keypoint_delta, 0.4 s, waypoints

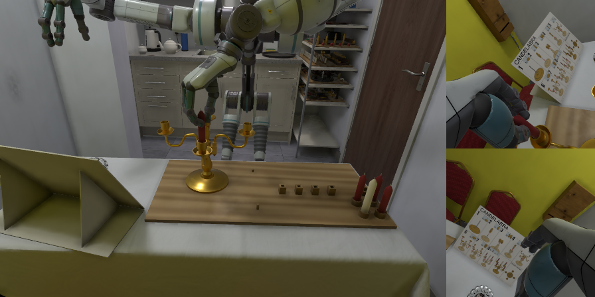R -469 81 900, 0 100 0, -16 0 -99, 119, tips 21 -14 152, 30 130 154, 6 130 155. L -53 257 679, 0 100 2, 78 -1 63, 8, tips 22 -43 153, 35 -72 154, 9 -70 154. Base. Camera 565, 1 46 89, 100 -1 0

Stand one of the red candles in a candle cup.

R500500500i500500500m500500500 L500500500503501504496501498t500502500i500498500m500498500 B500500500
